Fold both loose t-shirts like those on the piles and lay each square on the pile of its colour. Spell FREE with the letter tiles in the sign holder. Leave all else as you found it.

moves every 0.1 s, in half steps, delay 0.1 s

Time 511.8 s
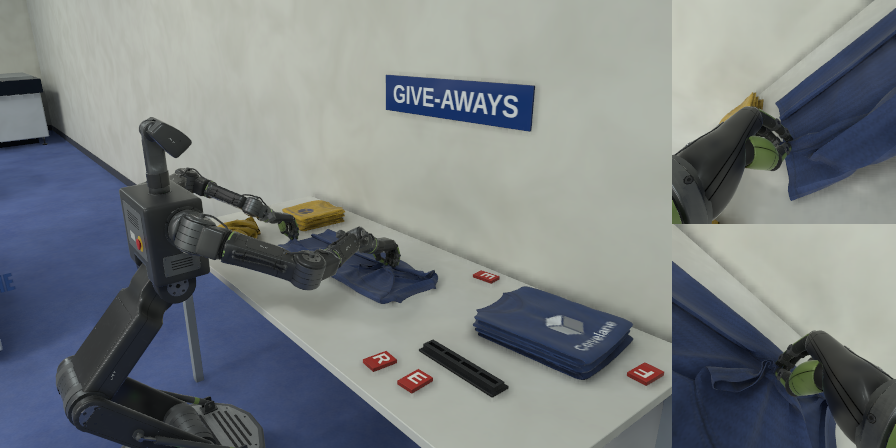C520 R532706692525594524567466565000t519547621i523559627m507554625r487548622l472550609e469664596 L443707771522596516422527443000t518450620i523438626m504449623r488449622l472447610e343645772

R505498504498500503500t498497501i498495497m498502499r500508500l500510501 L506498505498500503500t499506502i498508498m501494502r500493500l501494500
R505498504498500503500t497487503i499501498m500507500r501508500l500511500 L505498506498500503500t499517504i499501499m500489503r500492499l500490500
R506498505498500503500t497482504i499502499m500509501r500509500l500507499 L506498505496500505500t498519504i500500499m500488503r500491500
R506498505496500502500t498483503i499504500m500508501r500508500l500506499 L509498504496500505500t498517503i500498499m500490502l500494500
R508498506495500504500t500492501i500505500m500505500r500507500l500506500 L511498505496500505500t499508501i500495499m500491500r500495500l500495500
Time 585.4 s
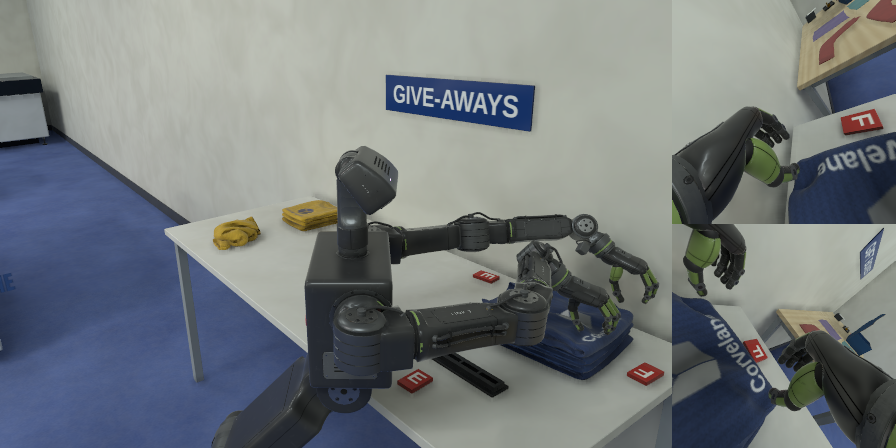C520 R642681540523597491590476463040t515516624i521570625m504572625r488573622l472574610e576639482 L683680574520597486421524556040t516483624i521429625m504427625r487428622l472426609e581642600

R490460500i500505500m500504500l500504500 L489458502
R493468500 L492468501t500501500
R494482498 L493482500
R496494499
hold
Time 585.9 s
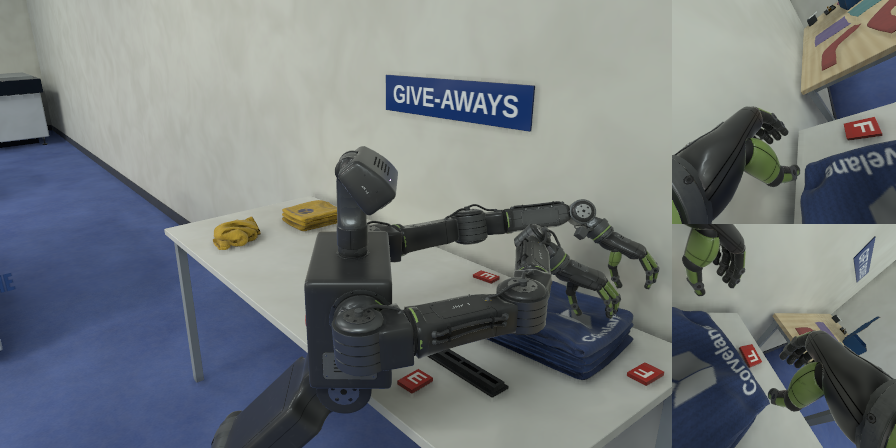C520 R641672540523597491590476463049t515514624i521579625m504579625r488579622l472582610e576635482 L681671575520597486421524556050t515486624i521421626m504420625r487420622l472418609e580639603

hold
R491492476502496504500t500499500i500501500m500501500r500501500 L480492493502494504500r500499500l500499500e491490518
R483486453501492508500l500501500 L464486488504488508500t500501500i500499500m500499500e483482540
R477482436503492510500r500501500e511474424 L452482484503486510500l500499500e472480549
R474482431503492510500t500499500i500501500m500501500r500501500e506466418 L444482481503486510500i500499500r500499500l500499500
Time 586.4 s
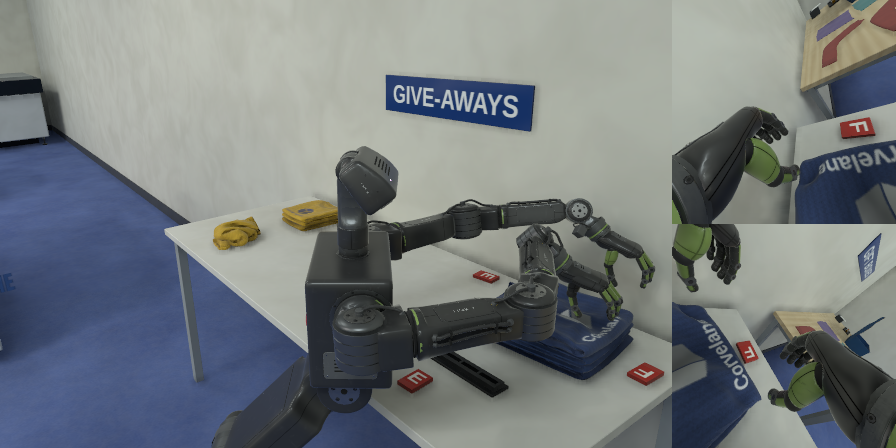C520 R638671535519598493592480467051t515514624i521580625m504580625r488580622l472583610e578634476 L677670574517598489417520551051t515486624i521420626m504420625r487420622l472418609e577636608

R472480423503492510500r500501500 L437482484503486510500t500501500
R469480417502492511500t500499500i500501500m500501500r500501500l500501500 L433482483503486510500t500501500i500499500m500499500r500499500l500499500
R466478411502492511500r500501500 L430480481505486511500
R467478406502492511500t500499500i500501500m500501500r500501500 L428478479505486511500t500501500i500499500m500499500r500499500l500499500
R465476402502492511500r500501500e476492401 L425476480503486512500
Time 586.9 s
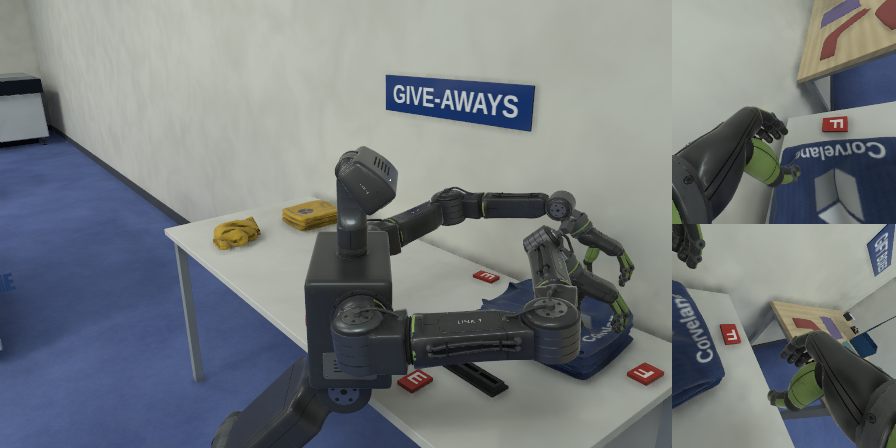C520 R631666513511599496596489473053t515513624i521581625m504581625r488581622l472584610e578629451 L660665570510599494409511540053t515487624i521419626m504419625r487419622l472416609e569630620

R463476401502490511500t500499500i500502500m500501500r500501500l500501500 L423478480503486512500t500501500i500499500m500499500r500499500l500499500
R465476402503490510500t500499500r500501500 L423478480503486510500t500501500e480474517
R465478402502492511500t500499500m500501500r500501500 L425478480503486510500t500501500i500499500m500499500r500499500
R465478405502492511500t500499500r500501500 L428478479503486512500t500501500
R468480409502492511500t500499500m500501500r500501500l500501500 L430480481503486512500t500501500i500499500m500499500r500499500l500499500
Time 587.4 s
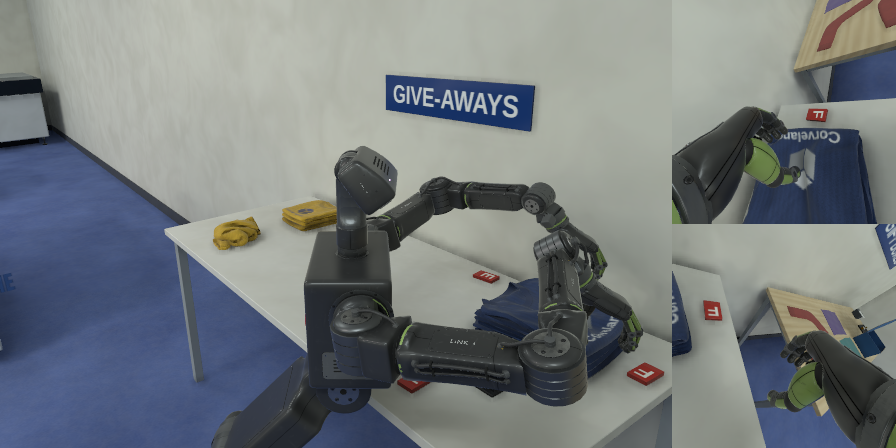C520 R621660487501600499598499481056t515512624i521582625m504582625r488583622l472585609e569628424 L639660565501600497404502527056t515488624i521418626m504418625r487417622l472415609e562624626

R470480416502492511500t500499500r500501500 L434480481505486511500t500501500
R471480421500492510500t500499500i500501500m500501500r500501500 L439480482505486511500t500501500i500499500m500499500r500499500
R475482429501492508500t500499500e453498448 L445484484505488511500t500501500
R478486439503492510500t500499500i500502500m500501500r500501500l501501500e460496460 L452486487505488511500t500501500i500499500m500499500r500499500l501499500
R481488451502492511500t500499500m500501500 L462488492503486512500t500501500i500499500e503480490
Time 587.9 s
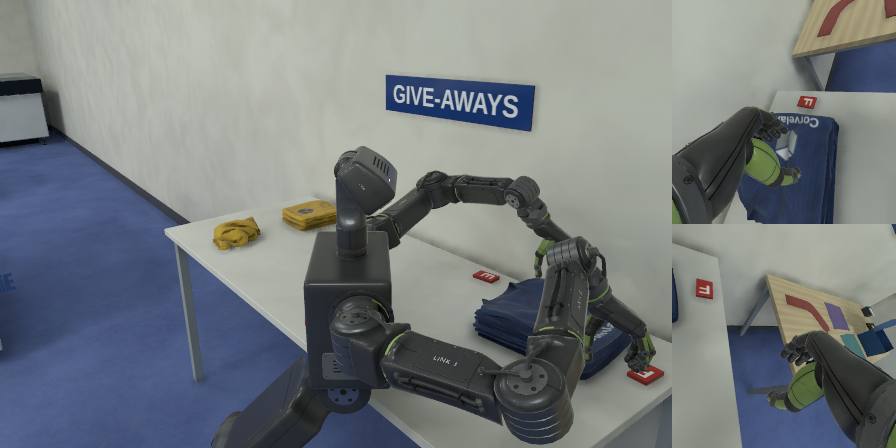C520 R614656466492600500599508489058t515510624i521583625m504583625r488584622l472586609e556629407 L623656560492600500401492515058t515490624i521417626m504417625r487416622l472414609e560619627

R487488463503492510500 L470490493502486511500e504480488
R493492480 L484494495
R498498493499498502500 L494498498502498501500
hold
hold
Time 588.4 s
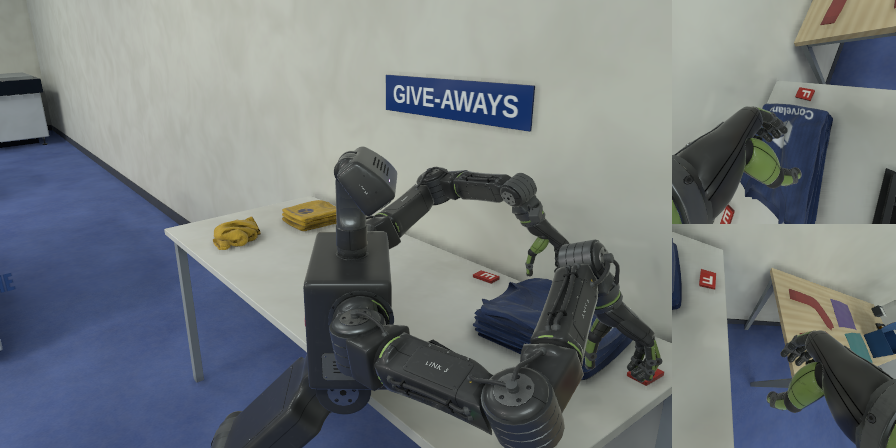C520 R611654459486599501599514494059t515510624i521585625m504584625r488584622l473587609e551629402 L618654559487599501401487506059t515490624i521416626m504416625r487416621l473413609e561616625

hold
hold
R496498502 L497498500
L498500503
hold
hold
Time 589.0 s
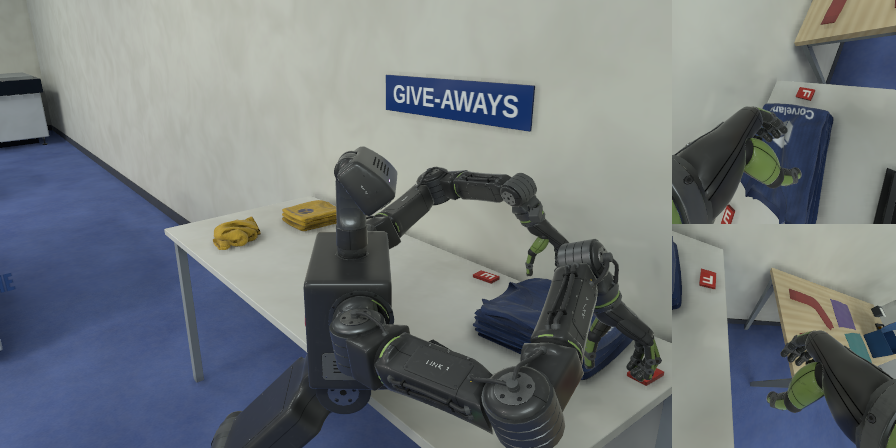C520 R611654459486599501599514493059t515510624i521585625m504584625r488584622l473587609e551629402 L618654559487599501401487507059t515490624i521416626m504416625r487416621l473413609e561616625

hold
B499501501
B495505505
B489511511
B482517518
B476522523
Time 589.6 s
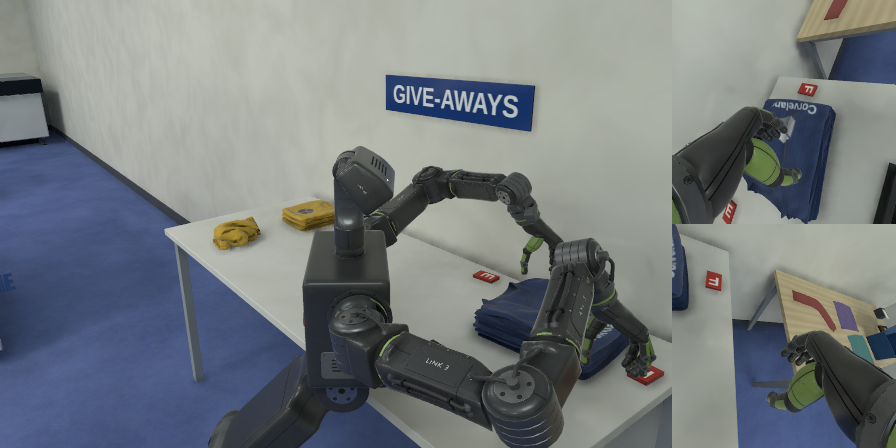C520 R610655464486599501599514496059t515510624i521585625m504584625r487584622l473587609e551629405 L615654564486599501401486504059t515490624i521416626m504416625r487416621l473413609e557616628

R492494507500500500500 B471527528
B467532533
B462536538
B458539542
B454542545
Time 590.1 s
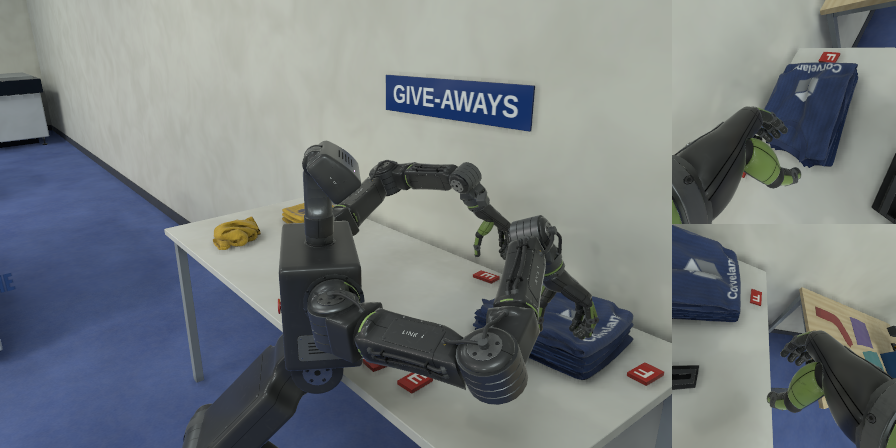C520 R598654497486599499599514508059t515510624i521585625m504584625r487584622l473587609e547629428 L591654596486599499401486492059t515490624i521416626m504416625r487416621l473413609e528616651

R496496502 B451544548
B449546550
B448547552
B447548552
B447548552
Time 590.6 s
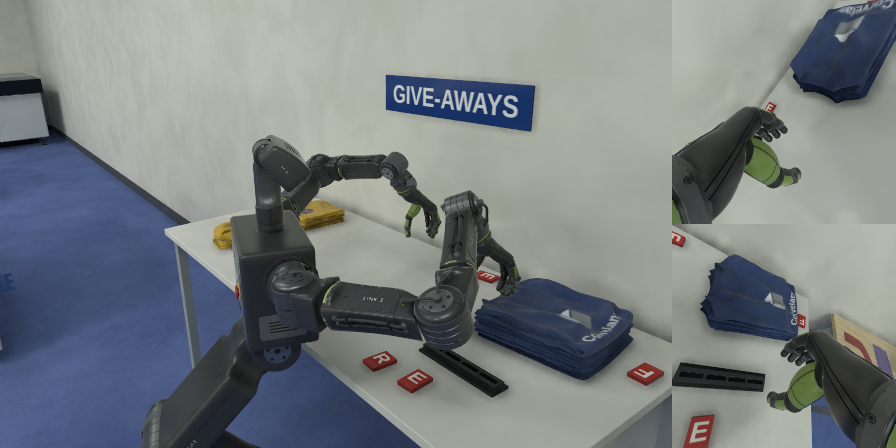C520 R573654542486599496596514526059t515510624i521585625m504584625r488584622l473587609e536629464 L547654638487599497404487474059t515490624i521416626m504416625r487416621l473413609e477616679

B448547551
B450546549
B452544547
B455541544
B459538541
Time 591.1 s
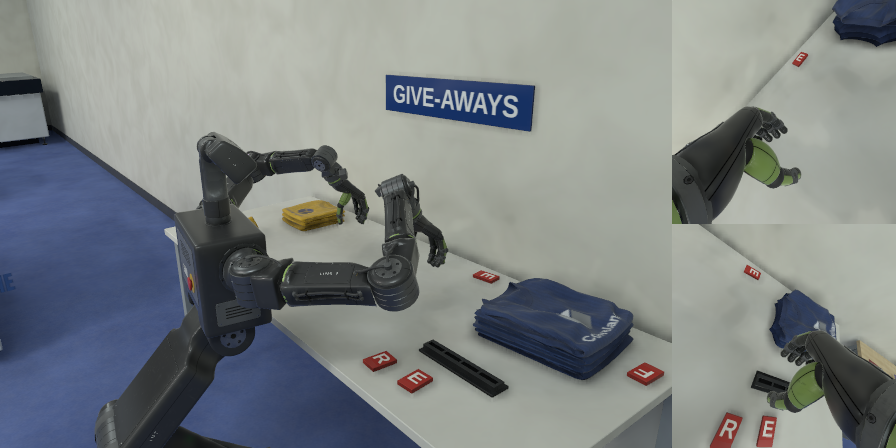C520 R540654582487599494589514543059t515510624i521585625m504584625r488584622l473587609e518629499 L497654672488599494411487457059t515490624i521416626m504416625r487416621l473413609e420616699

B463535537
B468530532
B473525527
B478520522
B484515516
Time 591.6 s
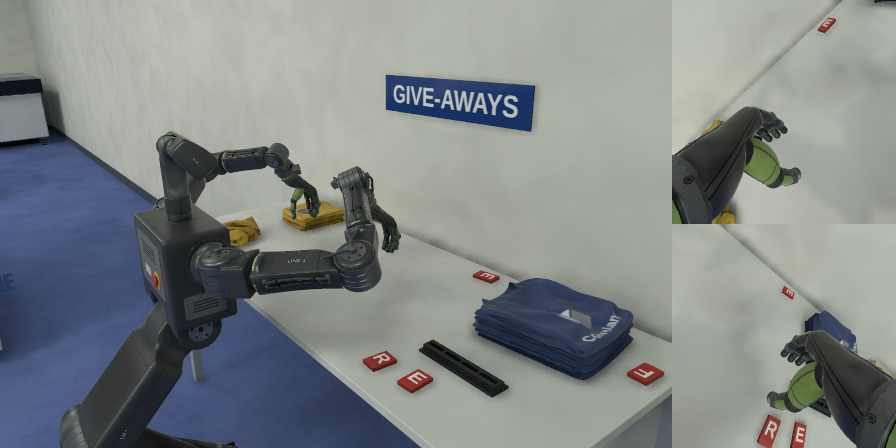C520 R515654604488599492583514554059t515510624i521585625m504584625r488584622l473587609e502629520 L460654688489599493417487446059t515490624i521416626m504416625r487416621l473413609e378616706

B491510509
L502498497 B496505504
L504498498499500502500 B499504501
B501507500
B501514499
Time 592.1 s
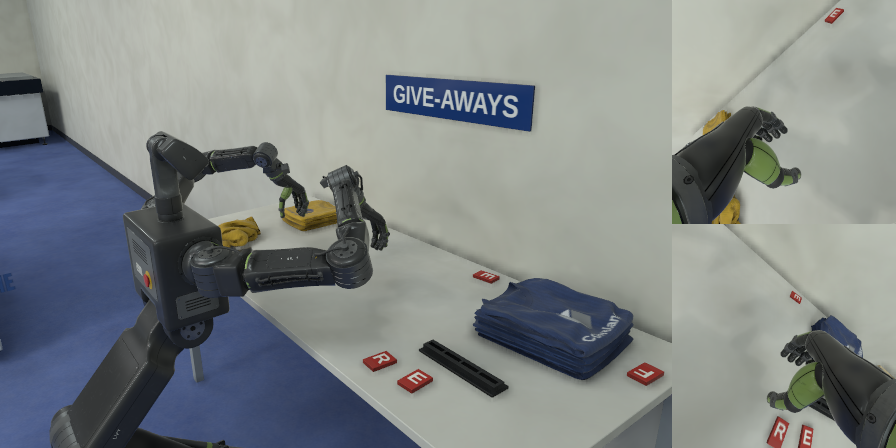C520 R509654609488599492582514556059t515510624i521585625m504584625r488584622l473587609e497629526 L453654691488599492418486444059t515490624i521416626m504416625r487416621l473413609e367616707

B500520500
B500526500
L492498504 B500532500
B500537500
B500542501
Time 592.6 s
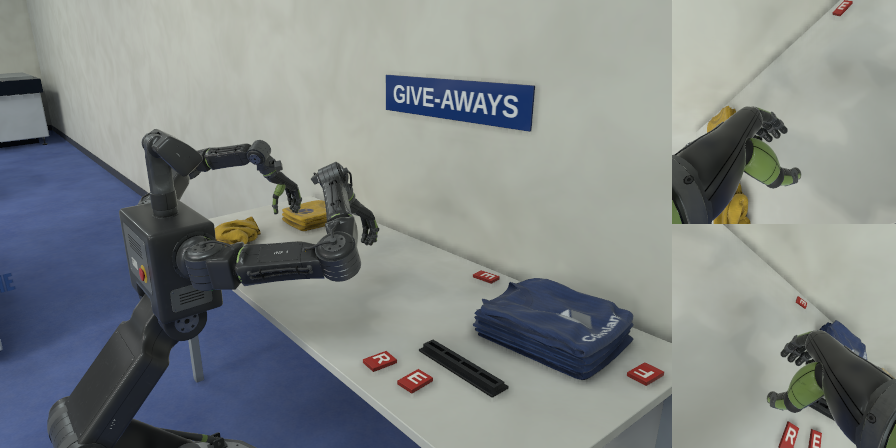C520 R501654620488599492582514556059t515510624i521585625m504584625r488584622l473587609e491629536 L445654702488599492418486444059t515490624i521416626m504416625r487416621l473413609e361616717

B500547501
B500551500
B500554500
B500558500
B500562500
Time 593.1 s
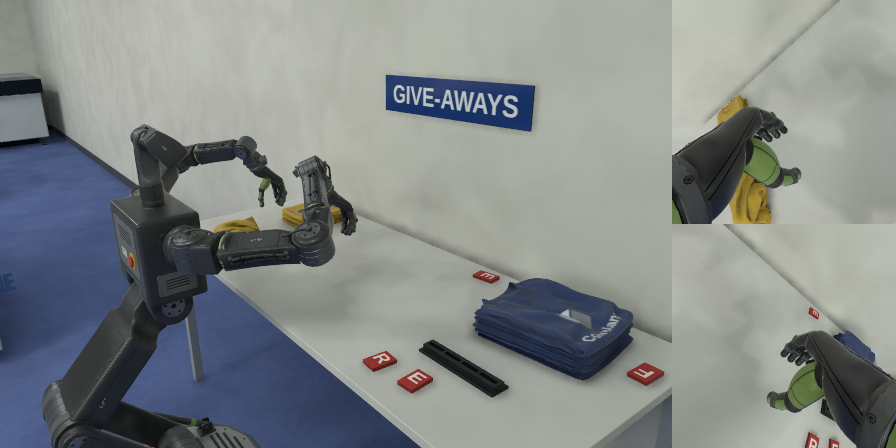C520 R486654642488599492582514556059t515510624i521585625m504584625r488584622l473587609e476629557 L430654724488599492418486444059t515490624i521416626m504416625r487416621l473413609e346616738

B500564500
B500566501
B500568501
B500569501
B500569500
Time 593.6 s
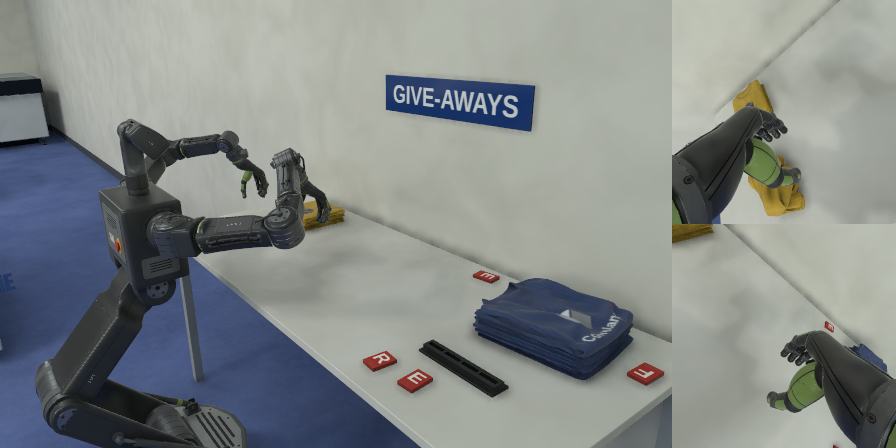C520 R466654672488599492582514556059t515510624i521585625m504584625r488584622l473587609e457629586 L410654754488599492418486444059t515490624i521416626m504416625r487416621l473413609e326616767

B500569500
B500569500
B499568501
B500567501
B500564500
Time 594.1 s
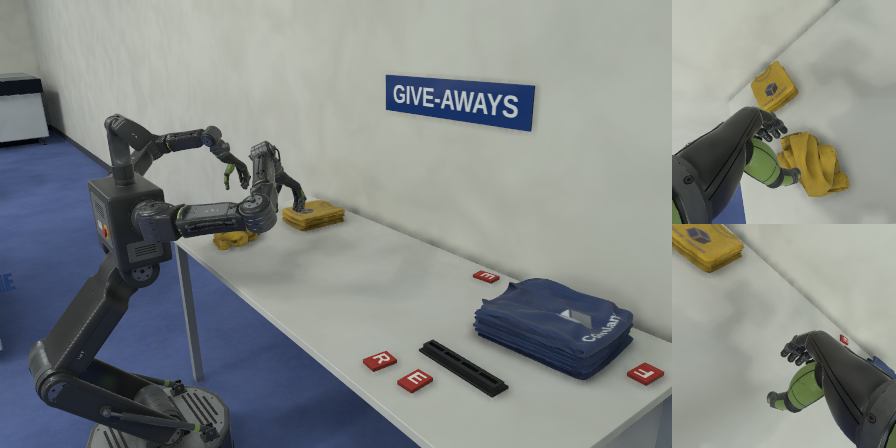C520 R445654703488599492582514556059t515510624i521585625m504584625r488584622l473587609e435629617 L388654785488599492418486444059t515490624i521416626m504416625r487416621l473413609e305616798

B500561500
B500558500
B500555501
B500552501
B500547500
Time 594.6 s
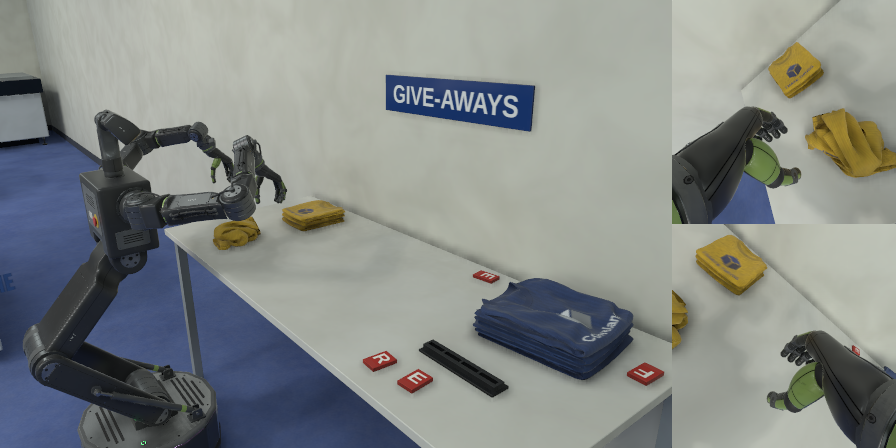C520 R427654729488599492581514556059t515510624i521585625m504584625r488584622l473587609e417629644 L370654811488599492419486444059t515490624i521416626m504416625r487416621l473413609e286616825

B500542500
B500537500
B500533500
B500527500
B500521500
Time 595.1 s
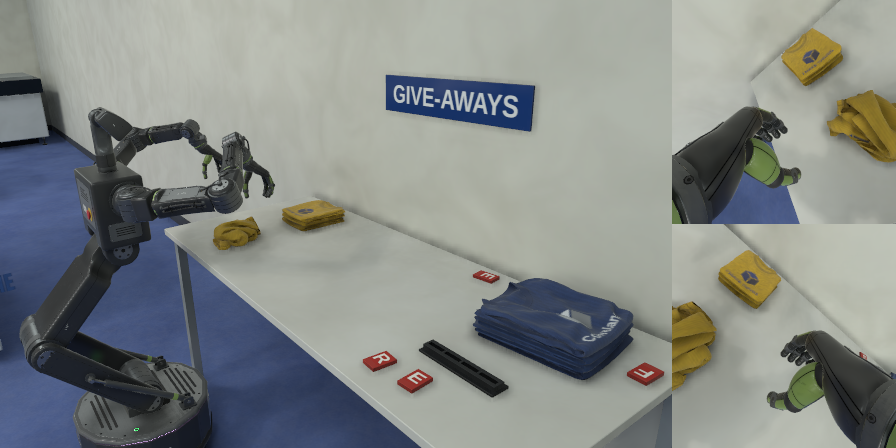C520 R415654746488599492582514556059t515510624i521585625m504584625r488584622l473587609e404629662 L358654828488599492419486444059t515490624i521416626m504416625r487416621l473413609e273616843

B500515500
B500509500
hold
hold
hold
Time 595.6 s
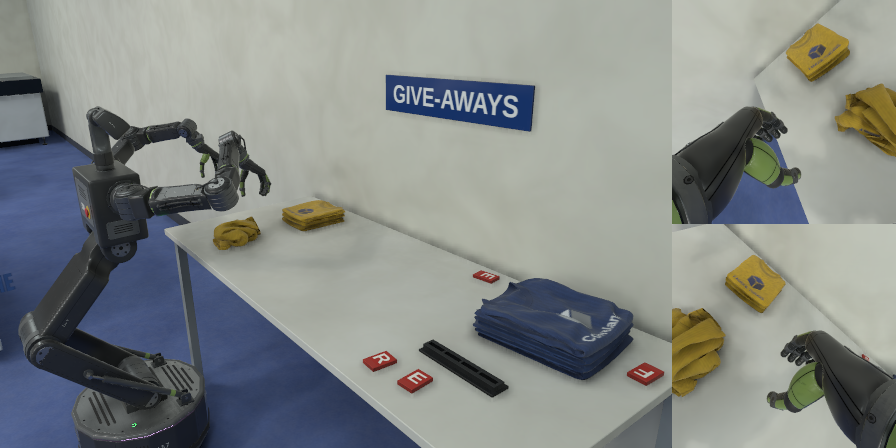C520 R411654751488599492581514556059t515510624i521585625m504584625r488584622l473587609e400629668 L355654833488599492419486444059t515490624i521416626m504416625r487416621l473413609e269616849

hold
hold
R498498503500498500500t500501500i500498500m500499500r500499500
R494502518501488498500l500499500
R491506533505480496500m500500501r500498500l500497500
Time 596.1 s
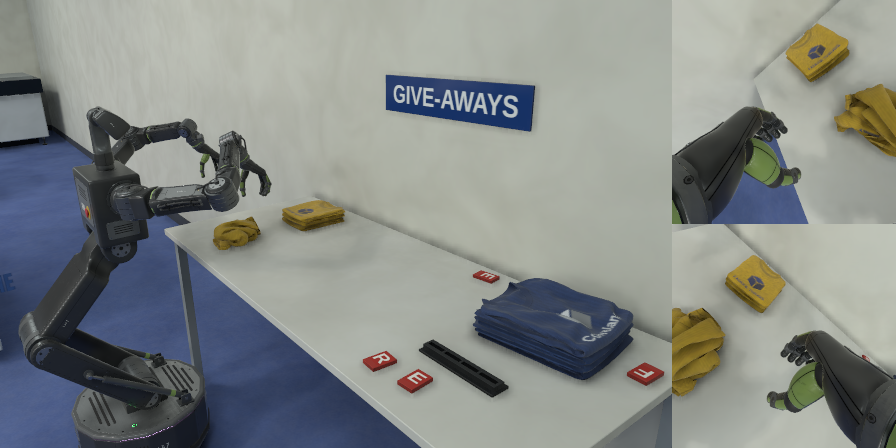C520 R412654751489599492581514558059t515510624i521584625m504584625r488584622l473587609e400629668 L355654833488599492419486444059t515490624i521416626m504416625r487416621l473413609e269616849

R489508549506474495500t500506500i500497500m500499500
R489508556504474495500t500503500m500497500r500498500l500498500
R487510565504474495500t500507500i500496501
R486512569506474495500t500501500i500498500m500497500r500498500l500498500
R485514571506474495500t500505500i500497500m500499500r500498500
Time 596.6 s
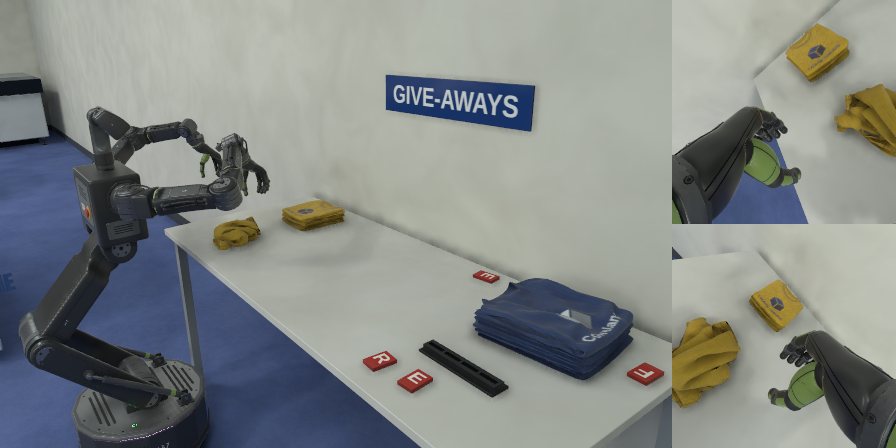C520 R409657767494600494565508575049t515516624i521579625m504581625r488582622l473583610e402631677 L355654833488599492419486444059t515490624i521416626m504416625r487416621l473413609e269616849

R485514571505474496500t500499500i500499500r500497500l499498500
R482514571505474496500m500498500
R482516571506474495500t500499500m501500500r500498500l500498500e497506548
R481518566506474495500t500505500i500497500m500499500
R483520560505474496500t500502500i500498500m500497500r500498500l500498500
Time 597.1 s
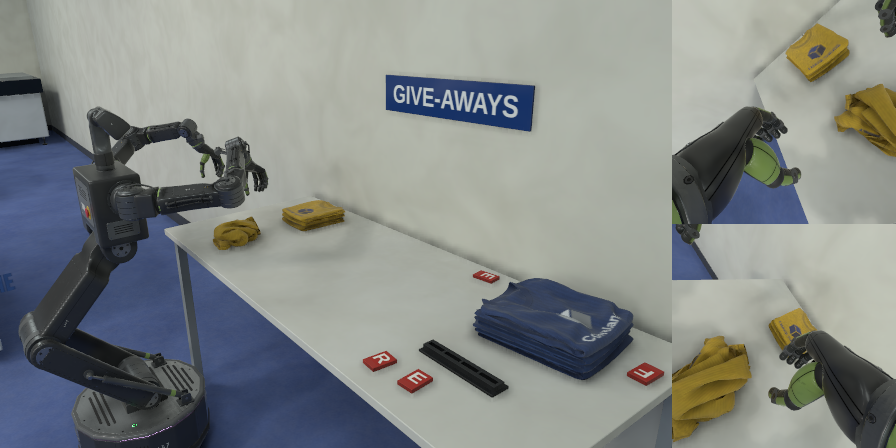C520 R405662786499600498545503589047t515516624i521578625m504579625r488578622l472580610e402634691 L355654833488599492419486444059t515490624i521416626m504416625r487416621l473413609e269616849

R483526557504474498500t500508499i500496500
R481534556503476500500t500501500i500498500m500496500r500497500l500498500
R479542556503478500500t500504500i500497500m500499500r500498500
R479548556501478498500t500498500i500499500r500498500l500498500
R479550552501478498500m500498500
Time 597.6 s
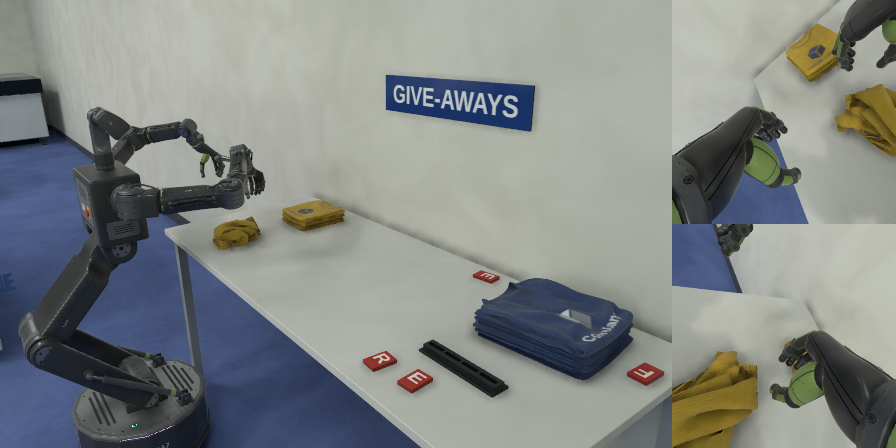C520 R400672803500600500523500597037t515522624i521573625m504575625r488575622l472577610e400639703 L355654833488599492419486444059t515490624i521416626m504416625r487416621l473413609e269616849

R481548546501476498500t500499500m499500500r500498500l500498500
R484540538502476501500t500505500i500497500m500499500
R487530528502480501500t500499500i500499500
R493516512501488498500t500505499i500496499m500497499
Rt500498500i500501500m500498500
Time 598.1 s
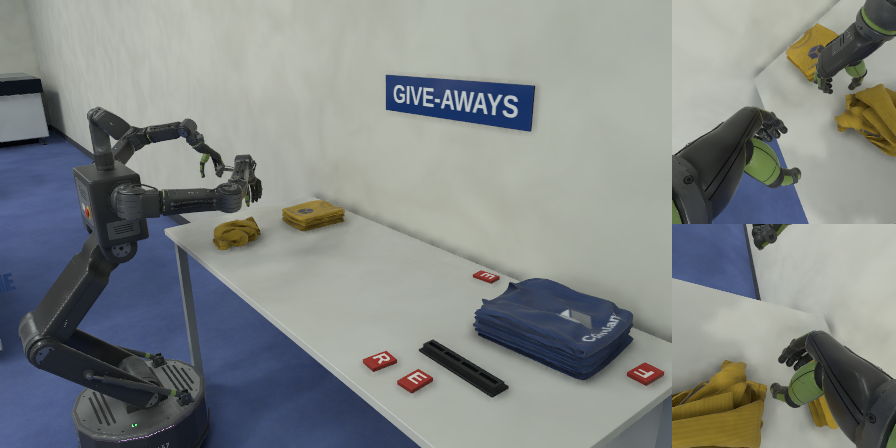C520 R396683814500600500502500600035t515522624i521571625m504574625r488573622l472575610e396646714 L355654833488599492419486444059t515490624i521416626m504416625r487416621l473413609e269616849

hold
hold
hold
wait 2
R502496497
hold
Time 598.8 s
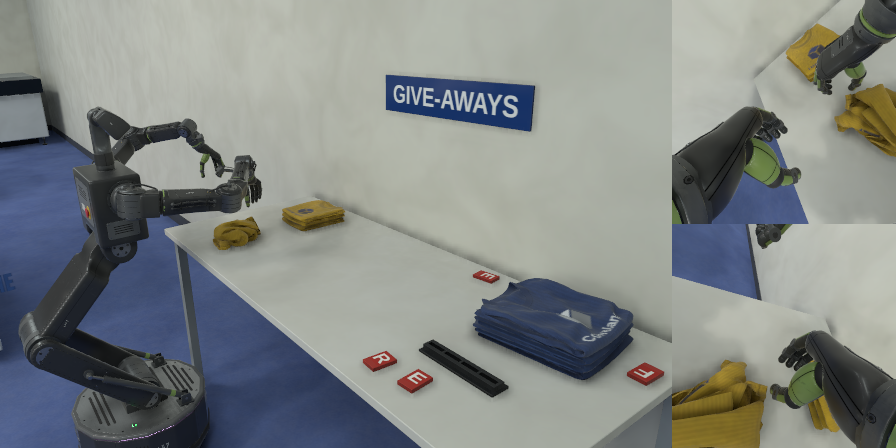C520 R396683814501600500502500600036t515521624i521572625m504572625r488573622l472575610e395646715 L355654833488599492419486444059t515490624i521416626m504416625r487416621l473413609e269616849

R500498497
hold
R496498495500498500500r500499500l500498500
R484502488497488500500t500505500i500497500m500499500
R469508477496478499500t500502500i500498500m500498500r500498500
R458512469496474499500t500506499i500496499e506502485
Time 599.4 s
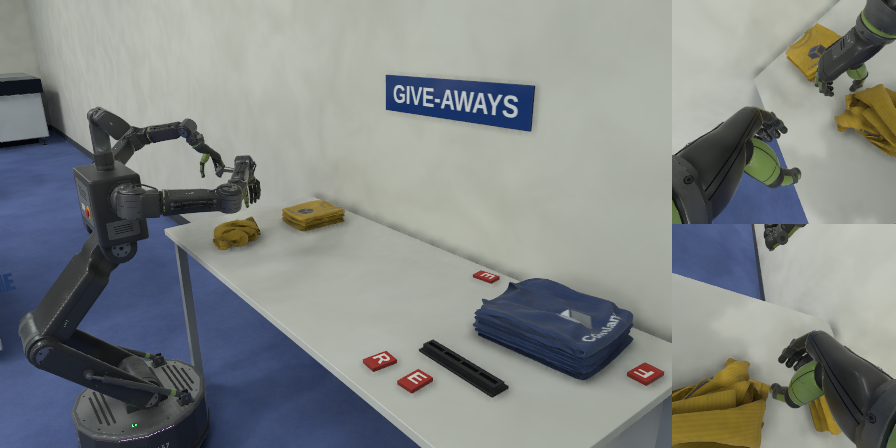C520 R394684812501600498496502600032t515524624i521571625m504572625r488572622l472574610e395647714 L355654833488599492419486444059t515490624i521416626m504416625r487416621l473413609e269616849

R455514467496474499500t500499500i500499500m500501500r500498500l500498500e506502485
R460514470493474500500t500504500i500497500m500499500e502508491
R468516476493476500500t501509498i500495499m500497499
R479518485496484499500t500498500i500501500m500500501
R488520489499492502500t500495501m500500501
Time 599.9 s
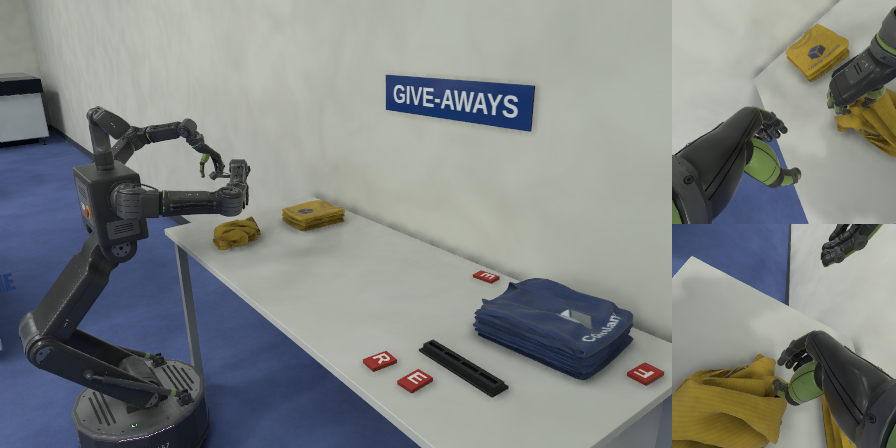C520 R384688805502600494473507596021t516531623i521565624m504569625r488570622l472572610e396648711 L355654833488599492419486444059t515490624i521416626m504416625r487416621l473413609e269616849

R492524491500496500500
R493524492500496500500
R495524494m500499499
R496524495500498500500
R496520495500496500500
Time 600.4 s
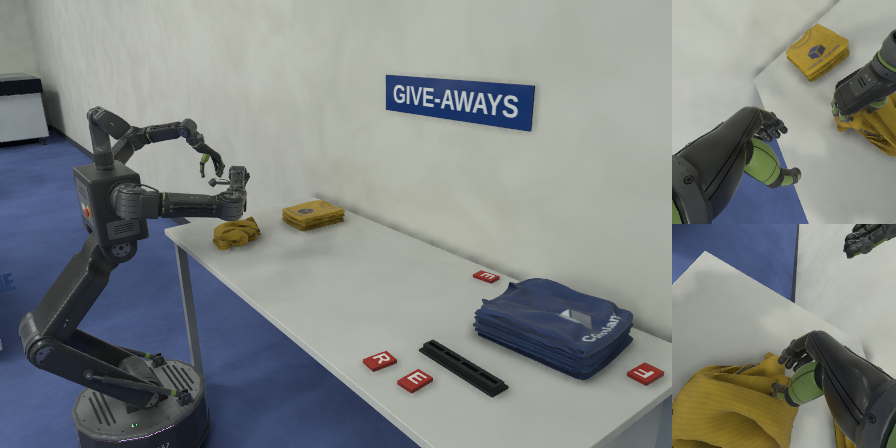C520 R382695804502600493470507595030t515524624i521569625m504569625r488570622l472572610e396652710 L355654833488599492419486444059t515490624i521416626m504416625r487416621l473413609e269616849

R496512495
R498506496
hold
hold
hold
R498498499492498497500t500504499i500499500r500495500l500495500
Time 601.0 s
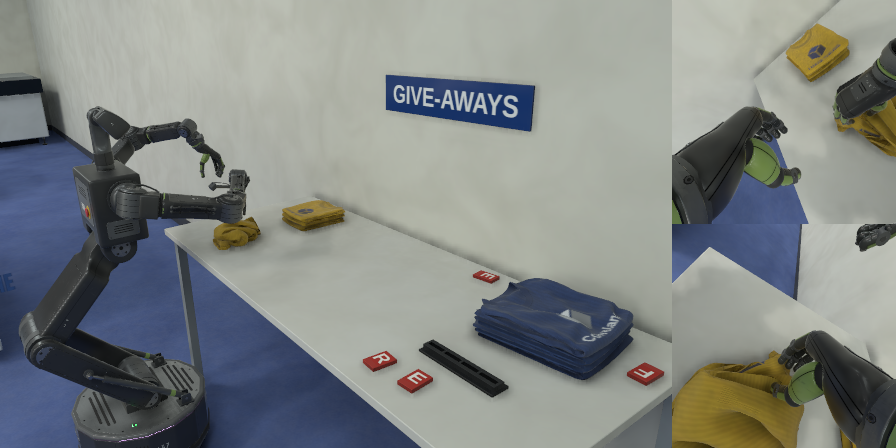C520 R381698803502600493468507594030t515524624i521569625m504569625r488570622l472572610e396654710 L355654833488599492419486444059t515490624i521416626m504416625r487416621l473413609e269616849

R498498499482498494500t500508499i500497500m500499500
R497498500477500491500t500503500i500499500r500496500
R500498500477500491500t500508498i500496499m500497499r500498500l500498500
R498500499476500492500t501513496i500493498m500495499r500497500l500497500
R498500499476500492500t501510498m500496500
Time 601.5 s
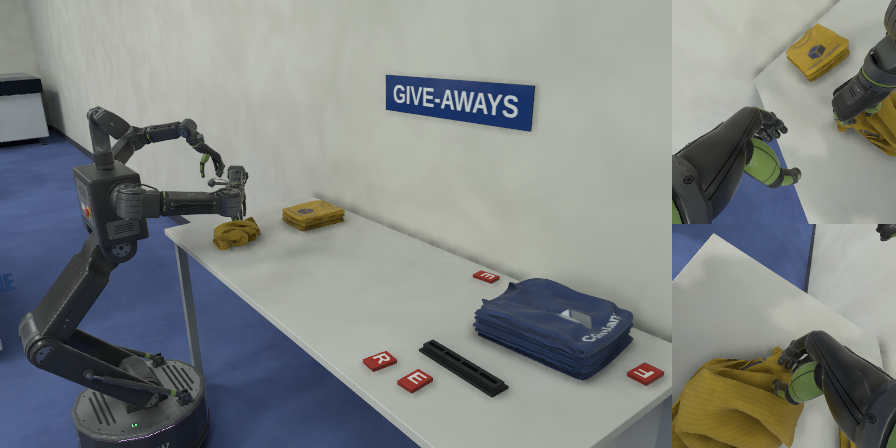C520 R382698803508597478468523592022t515530623i521567625m504568625r488565622l472567610e394650717 L355654833488599492419486444059t515490624i521416626m504416625r487416621l473413609e269616849

R498500499479500492500t500504499i500497500m500498500
R498498499480500493500t500498501i500500501r500498500l500498500
R498498499486500495500t499496502r500497500l500498500
Rt499495502i500501501m500500501l500498500
Rl500498500
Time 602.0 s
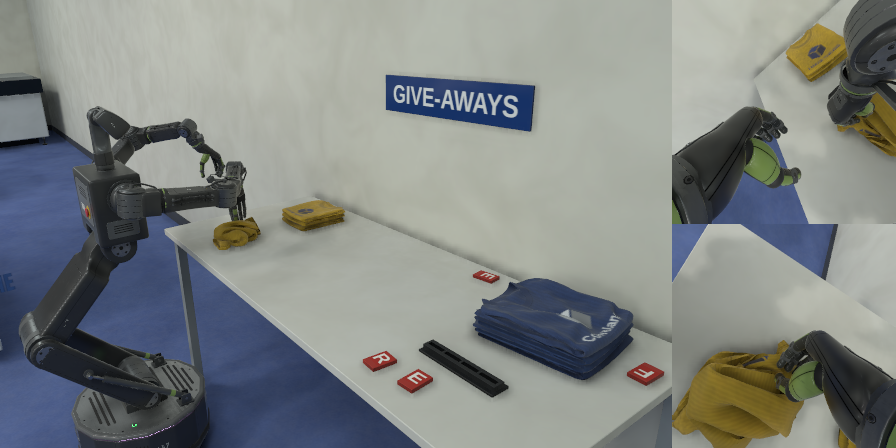C520 R382698803514591460470542586010t516538622i521561624m504564624r488561622l472563610e389646727 L355654833488599492419486444059t515490624i521416626m504416625r487416621l473413609e269616849

Rt500497501m500499501r500498500
Rl500498500
hold
Rr500499500
hold
R501498496t500499500
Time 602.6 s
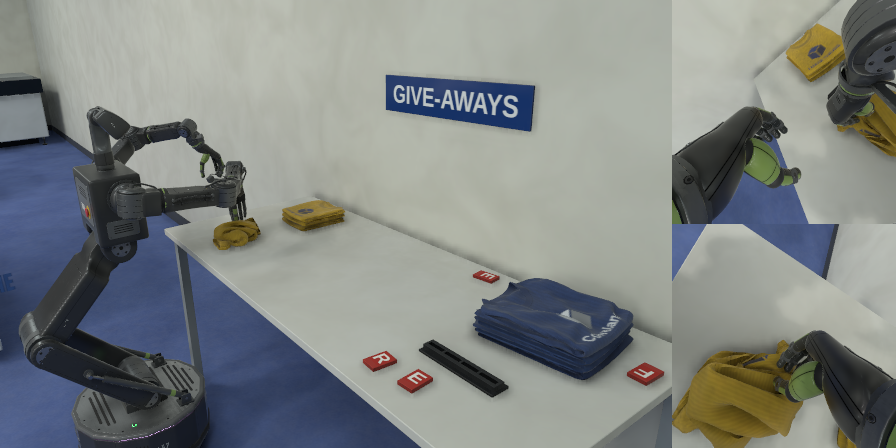C520 R382698803514591460470542586014t515533624i521562625m504563625r488558622l472560610e389646727 L355654833488599492419486444059t515490624i521416626m504416625r487416621l473413609e269616849

R500498493t500497500i500502500m500502499r500504500l500504500
R502498491t500493501i500505501m500505500r500510500l500508500
R502496491t500493500i500506500m500506500r500510500l500508500
Rt500495500r500507500l501507500
hold
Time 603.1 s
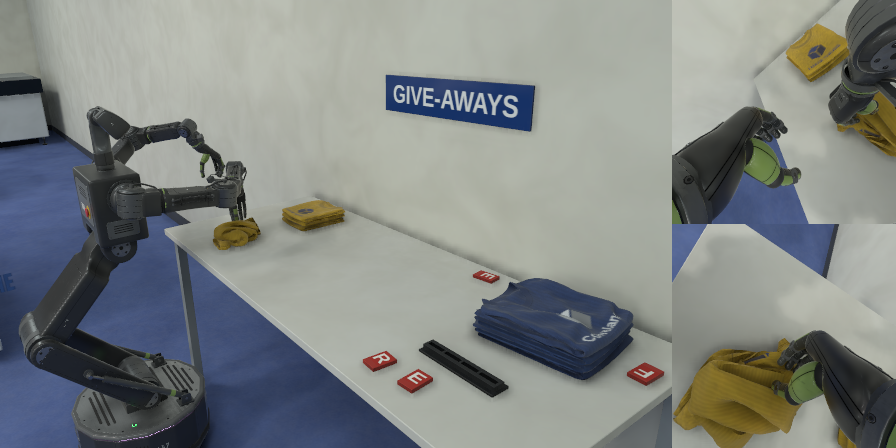C520 R382698802514591460470542586026t515527624i521567625m504568625r488567622l472568610e389646726 L355654833488599492419486444059t515490624i521416626m504416625r487416621l473413609e269616849

hold
hold
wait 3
R500494497
R498488496r500497500l500497500
R499488494t501510498i500496499m500497499r500495500l500495500
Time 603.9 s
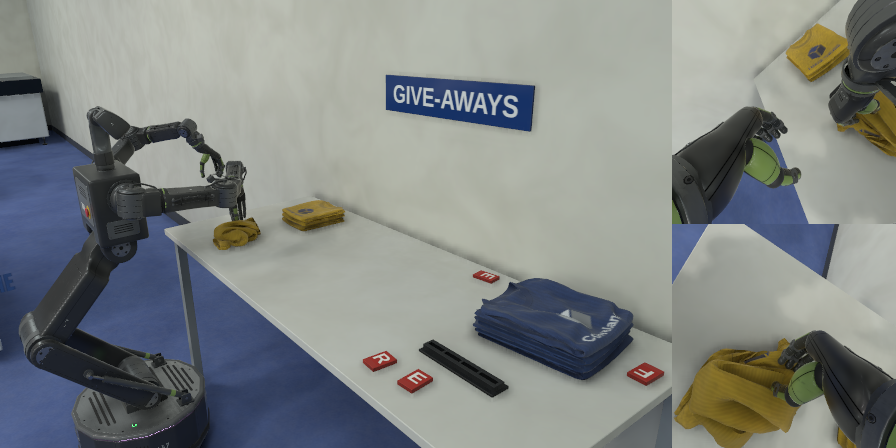C520 R382697802514591460470542586028t515525624i521568625m504569625r488569622l473571610e389646726 L355654833488599492419486444059t515490624i521416626m504416625r487416621l473413609e269616849

R500494493t502521494i499490497m500494498
R503496492t504534487i499483495m500491497
R502496494t504533482i499481493m500489496r500498500l500498500
Rt498488505i501506503m500502502r500497500l500497500
Rt498478509m500505504r500501500l500501500
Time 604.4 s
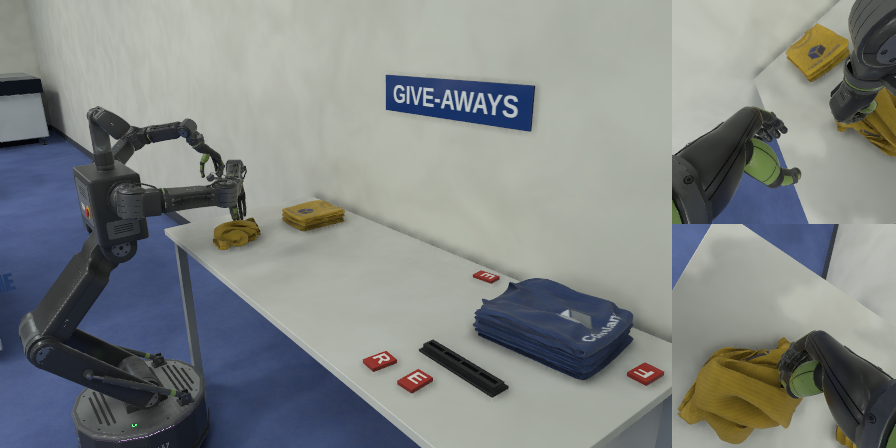C520 R383696801514591460470542586000t517552616i520559623m504558621r488563622l473565610e390645725 L355654833488599492419486444059t515490624i521416626m504416625r487416621l473413609e269616849

R501498496m500505503
hold
Rt500497500
hold
hold
hold
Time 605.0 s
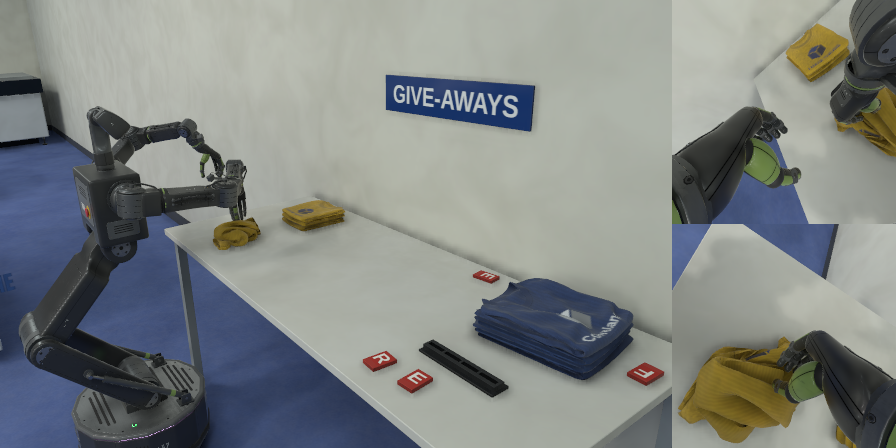C520 R383696801514591460470542586019t515530624i521564625m504564625r488565622l473567610e390645725 L355654833488599492419486444059t515490624i521416626m504416625r487416621l473413609e269616849

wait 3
R498502499
R498508499
R498510499
R500510497r500496500l500497500
R500506497t501510498i499496499m500497499r500494500l500494500
R501502496t502521493i499490497m500494498
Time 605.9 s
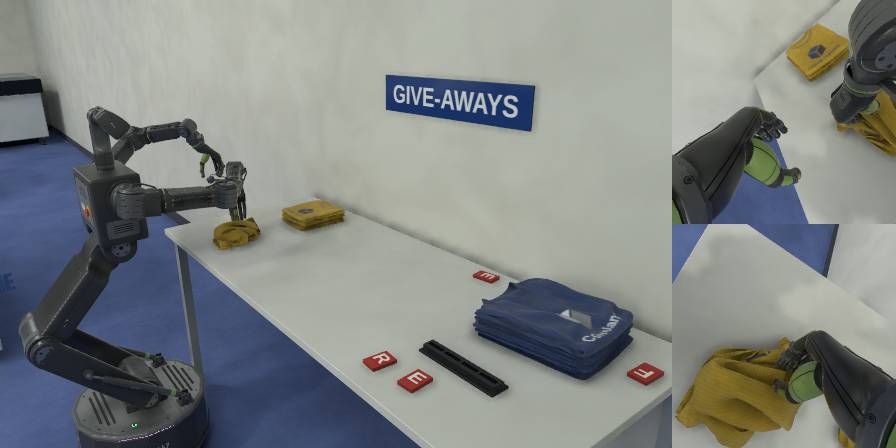C520 R382698801514591460470542586019t515530624i521564625m504564625r488564622l473566610e390646725 L355654833488599492419486444059t515490624i521416626m504416625r487416621l473413609e269616849

R501500496t504533485i499482494m500491497
Rt505534480i499480491m501489495r500498500l500498500
R499500494r500498500
R499500494t506529482i501479491m500492497r500497500l500498500
R501500496l500498500
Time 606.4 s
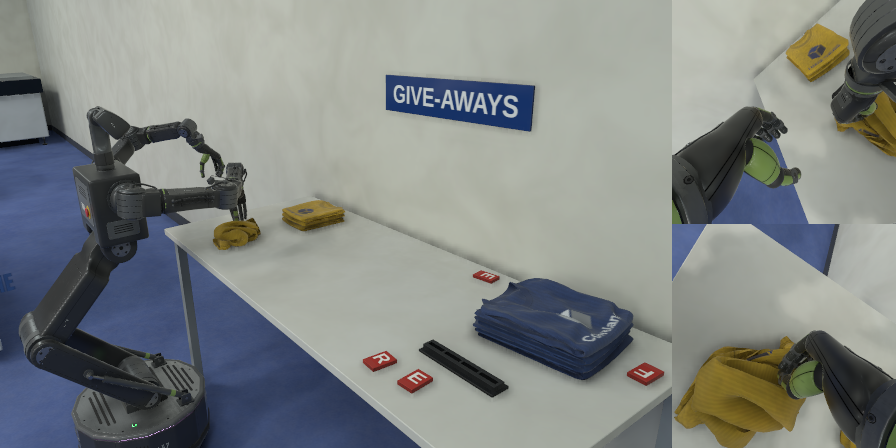C520 R383699800514591460470542586000t514546620i516559624m504557623r488558622l473560610e390647725 L355654833488599492419486444059t515490624i521416626m504416625r487416621l473413609e269616849

R501500496t506529482i504477491m501491497r500498500l500498500
Rt507530481i503476490m501490496r500498500l500497500
Rr500498500
Rt505531481i501475489m500490496r500498500l500498499
Rm501489496r500498500l500498500
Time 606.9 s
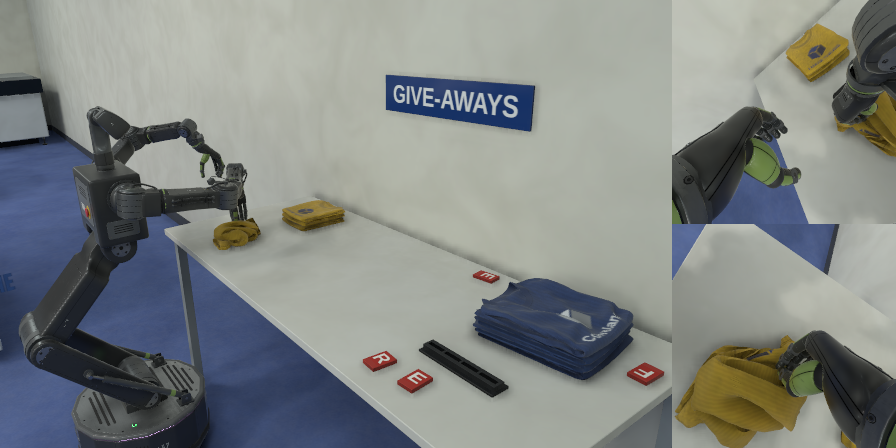C520 R383700800514591460470542586000t517550619i523556625m504556623r488554622l472556610e390647724 L355654833488599492419486444059t515490624i521416626m504416625r487416621l473413609e269616849

Ri496478489r500498500
Rt506527482i498476489m501488495r500498500l500498500
Rm501487494
Rt506528481i497476488r500499500
Ri498475488m502487494r500499500l500499500
hold
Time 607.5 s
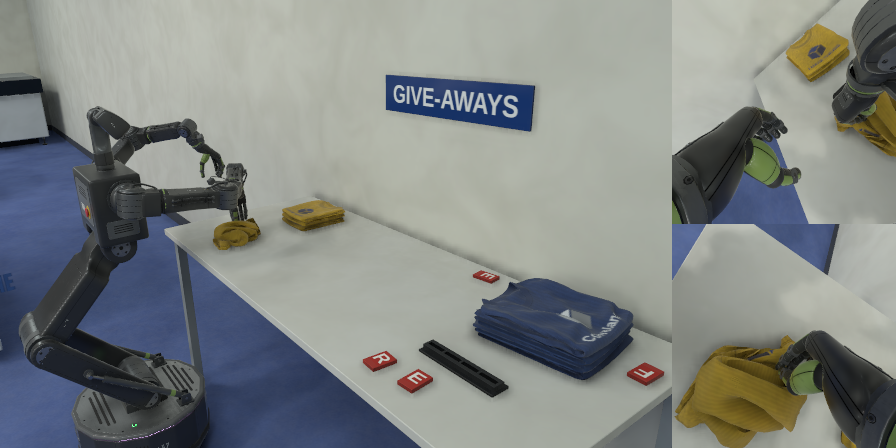C520 R383700800514591460470542586000t515551619i522556625m504556625r488551622l472553609e390647724 L355654833488599492419486444059t515490624i521416626m504416625r487416621l473413609e269616849

R500494497502502501500l500499500e502490497
R499484494506504502500t505530480m500486493r500499500e508490489
R498474493510506503500
R498470493512506504500
R498466493510506503500
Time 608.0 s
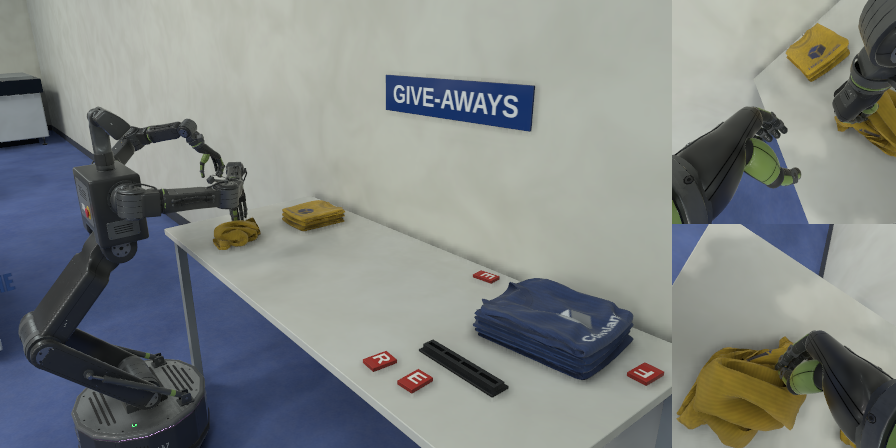C520 R382697800512592463472538588000t515551620i522556626m503555625r488550622l472552609e392646722 L355654833488599492419486444059t515490624i521416626m504416625r487416621l473413609e269616849

R499466494510506503500
R498468493512506504500l500499500
R498472493512506504500
R499480494510504503500
R500490497
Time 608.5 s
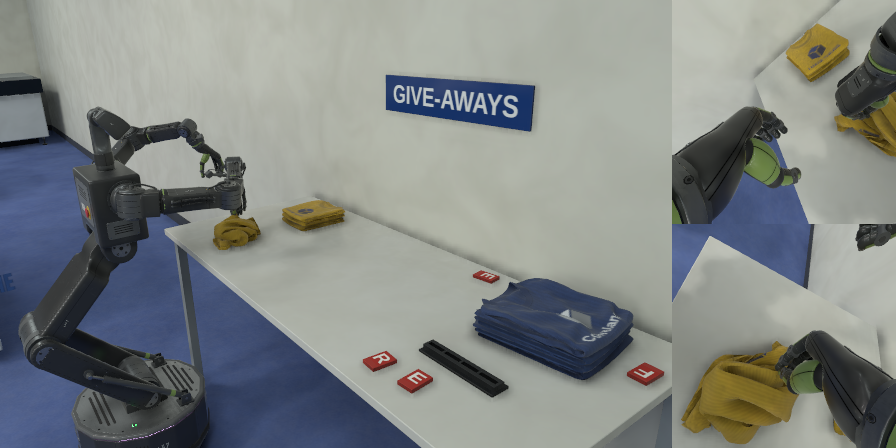C520 R382689799507596473476528593000t515551620i522555626m502555625r488550622l472551609e395644716 L355654833488599492419486444059t515490624i521416626m504416625r487416621l473413609e269616849

R500496497
hold
hold
hold
hold
R499488494504506501500
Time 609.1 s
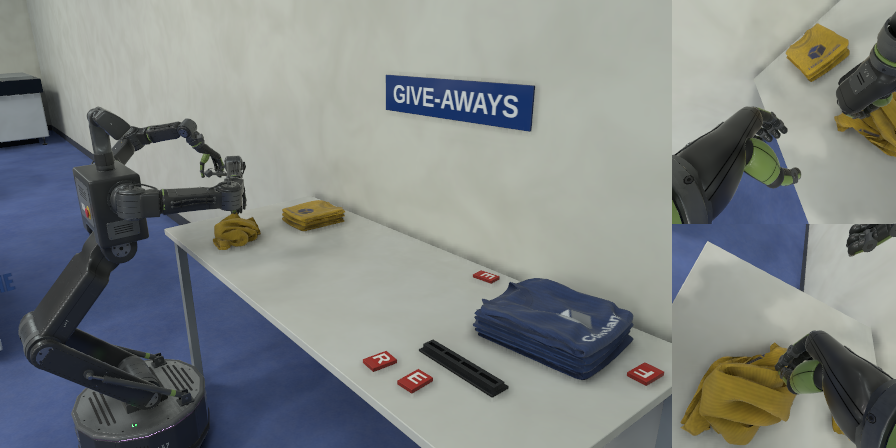C520 R382688799506597475476526594000t515551620i522555626m502555625r488550622l472551609e395644715 L355654833488599492419486444059t515490624i521416626m504416625r487416621l473413609e269616849

R497476490507512500500
R495468489509514502500
R495466489509514502500
R497462488510514500500
R497460488510514500500
